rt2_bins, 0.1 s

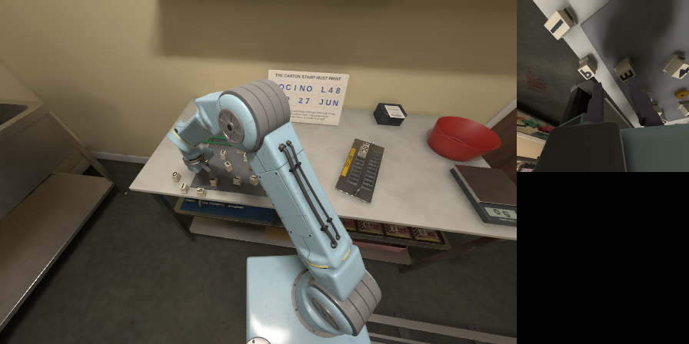R 457 385 892, 0 1 -100, 88 -47 0, 33. Base. Camera 16 182 1451, 63 -2 -78, -4 -100 0

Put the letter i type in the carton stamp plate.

0 124 145 126 129 128 140 139 128 128 128
